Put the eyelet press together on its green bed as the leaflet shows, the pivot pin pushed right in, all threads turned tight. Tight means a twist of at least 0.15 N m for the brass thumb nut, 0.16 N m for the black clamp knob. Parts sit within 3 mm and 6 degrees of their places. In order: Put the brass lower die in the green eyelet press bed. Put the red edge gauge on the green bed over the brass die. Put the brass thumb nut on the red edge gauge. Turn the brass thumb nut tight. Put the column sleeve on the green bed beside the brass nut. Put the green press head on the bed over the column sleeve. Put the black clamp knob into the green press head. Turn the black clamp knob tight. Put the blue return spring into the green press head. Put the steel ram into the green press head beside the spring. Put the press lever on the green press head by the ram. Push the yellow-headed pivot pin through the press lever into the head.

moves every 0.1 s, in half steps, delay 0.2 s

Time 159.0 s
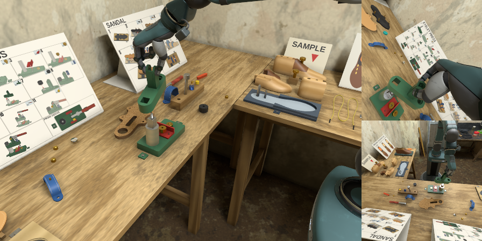C533 R490578429504598518404499527010t516529624i516563625m507545562e594517373

R519524525494514500500
R509514514482528505500
R502508508476534509500
R502508506479534511500
R502504504488522507500
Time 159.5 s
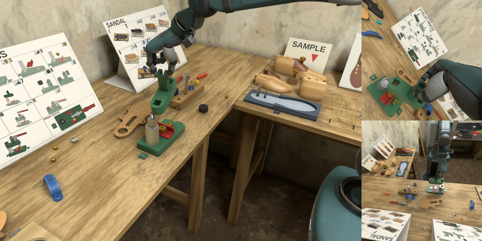C533 R494585435504600509409500542010t514529624i516563625m507545562e593518375

hold
R500498502500500500500
Rt506524491
hold
hold
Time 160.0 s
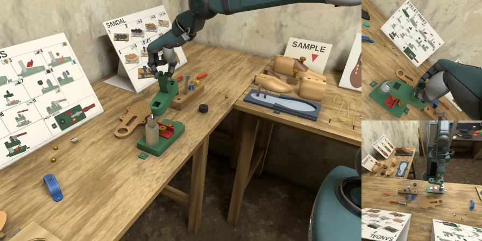C533 R494586435502600503414500551010t513529624i516563625m507545562e593518375

hold
hold
hold
hold
hold
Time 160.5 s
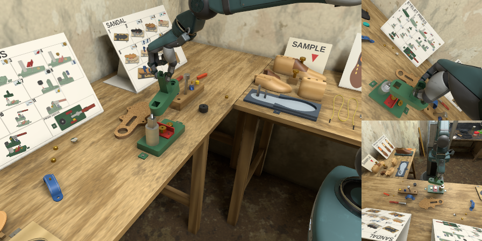C533 R494586435502600503414500550010t515529624i516563625m507545562e593518375

hold
hold
hold
R500492496512482495500
R500488494524466491500
R500486494527460489500
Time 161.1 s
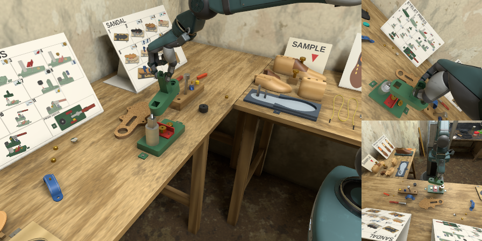C533 R494585435503600506411500546010t516529624i516563625m507545562e593518375

R500490494526462491500
R500494496516478495500
R500496498504494500500
R500500502488514503500
R502502504476532507500
